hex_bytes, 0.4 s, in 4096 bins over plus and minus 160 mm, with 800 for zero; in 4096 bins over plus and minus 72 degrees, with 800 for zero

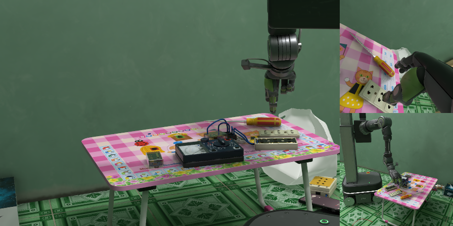R 260 378 1488, 0 99 11, 13 -11 98, 64, tips 16 10 113, 26 90 113, 7 90 114, -12 47 63, -26 44 58. Camera 766, -1 26 97, 100 5 0

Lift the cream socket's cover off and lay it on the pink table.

95C9A054364D8548023BD800800800800800800800800800800800800800800800
